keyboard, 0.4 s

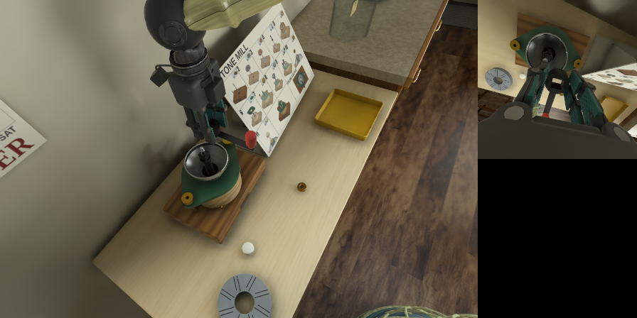R -109 408 376, 0 100 1, 50 -1 87, 38. Camera 675, -9 82 57, 99 12 0

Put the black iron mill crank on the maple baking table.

> d72 f29 w43 e1 x9
